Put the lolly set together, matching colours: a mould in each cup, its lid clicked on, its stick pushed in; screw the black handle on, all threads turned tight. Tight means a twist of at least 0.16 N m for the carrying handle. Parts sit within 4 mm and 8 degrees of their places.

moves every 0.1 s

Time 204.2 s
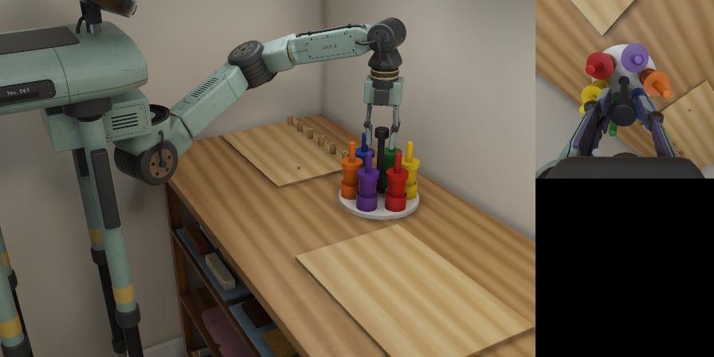C527 R562639582500600500402500518042e484603622

R500500500500441500500e494488497
R500500500500442500500
R500499500500442500500
R500500500500442499500e500502502
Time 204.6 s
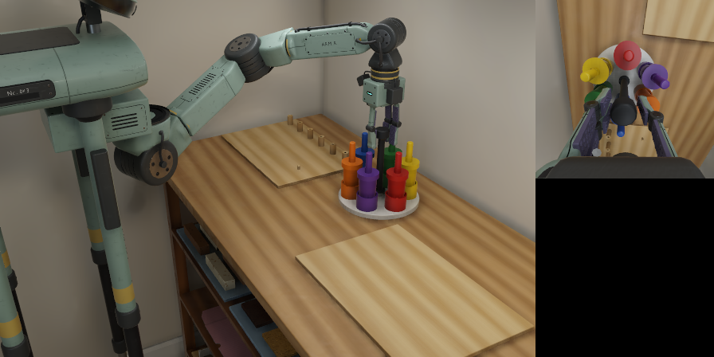C527 R561639582500600500421500439042e483598621

R500500500500442499500
R500501500499442500500e501504502
R500500500500440500500
R500500500500442500500
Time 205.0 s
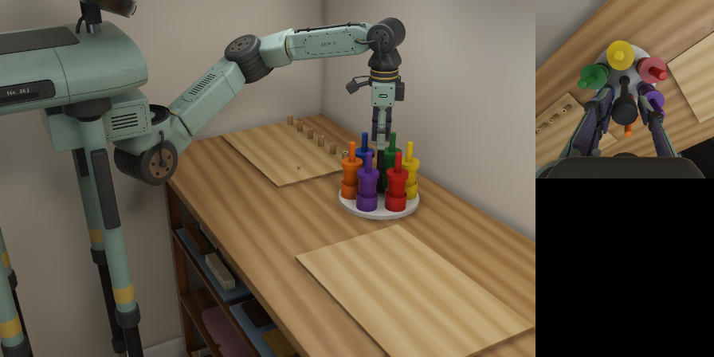C527 R561639582500600500492500400042e483599621

R500500500500442500500e501502500
R500500500499441500500
R500500500499441500500
R500499500500441500500e501500500
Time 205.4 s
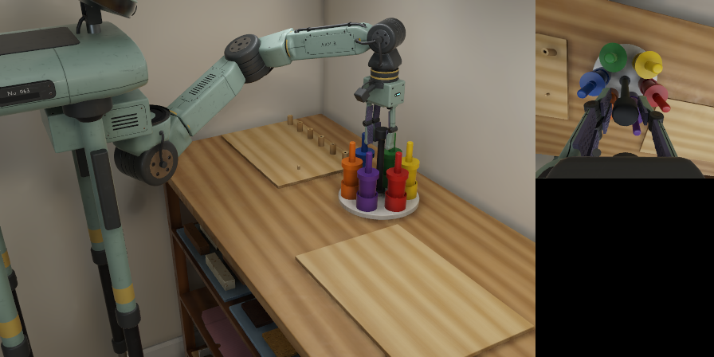C527 R561640582500600500568500427042e482599621

R500499500500442500500
R501501500500442500500e502504501
R500501500500441500500
R500500500500442500500
